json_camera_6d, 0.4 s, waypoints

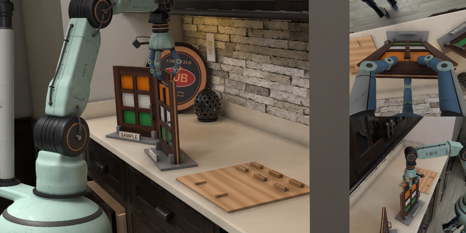R -42 -149 2065, 5 97 22, 25 -22 94, 50, tips 0 -33 147, 28 16 146, -29 17 147. Base. Camera 615, -5 -97 -22
{"arm": {"position": [-0.042, -0.149, 2.065], "rotation": [-0.966, -0.009, 0.258, 0.253, -0.223, 0.941], "gripper": 0.050, "thumb": [0.000, -0.033, 0.147], "index": [0.028, 0.016, 0.146], "middle": [-0.029, 0.017, 0.147]}, "base": [0.000, 0.000, 0.000]}

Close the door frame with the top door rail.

{"arm": {"position": [-0.038, -0.087, 2.079], "rotation": [-0.966, -0.009, 0.258, 0.253, -0.224, 0.941], "gripper": 0.049, "thumb": [0.000, -0.033, 0.147], "index": [0.028, 0.016, 0.146], "middle": [-0.029, 0.016, 0.147]}, "base": [0.000, 0.000, 0.000]}
